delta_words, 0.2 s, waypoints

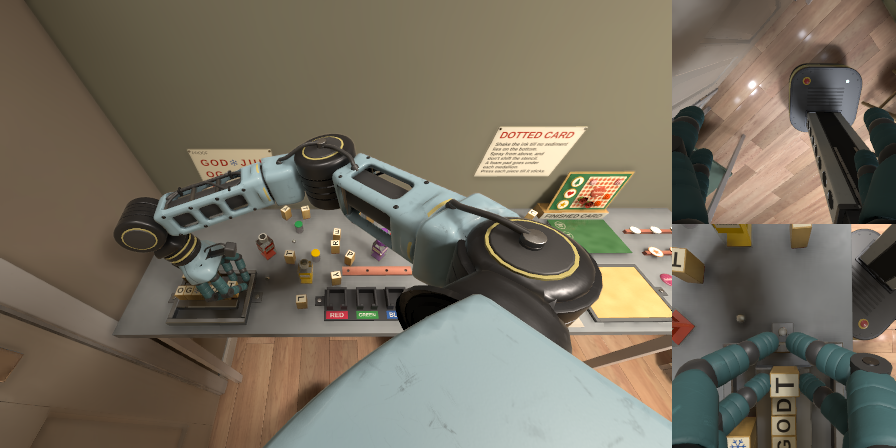R -217 519 263, 39 92 0, 0 0 -100, 4, tips 19 -11 129, 19 9 128, -19 18 130, -19 -17 131. L -344 298 -101, 0 100 0, 70 0 71, 112, tips 19 66 131, 19 -66 131, -19 -66 131, -19 66 131. Base. Head -46 50. Camera 595, 0 77 64, 100 0 0

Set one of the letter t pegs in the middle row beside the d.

R down 1 tipaway 0 close 1t500499500i500500500m500492498r500509497 L right 0 tipaway 0 B501500500
